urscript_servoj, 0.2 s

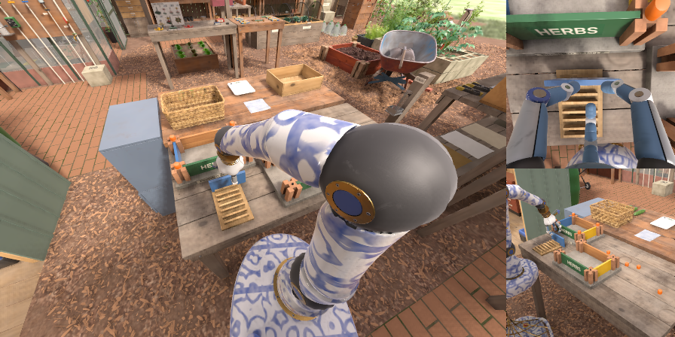R joints -28 2 4 123 -12 35 145, 431 204 128, 36 9 -93, -20 -96 -17, 38, tips 0 -27 146, 23 13 146, -23 14 147. Torso joints 482. Base. Camera 16 146 642, 64 -5 -77, -7 -100 0
servoj([-0.4972, 0.0396, 0.0763, 2.1414, -0.2107, 0.6137, 2.5336])
rq_move(188)
set_thumb([0.000, -0.027, 0.146])
set_index([0.023, 0.013, 0.146])
set_middle([-0.023, 0.014, 0.147])
set_torso([0.482])
set_base([0.000, 0.000, 0.0000])

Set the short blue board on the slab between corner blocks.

servoj([-0.5195, 0.0457, 0.0934, 2.1497, -0.2307, 0.6005, 2.5910])
set_base([0.000, 0.000, -0.0001])
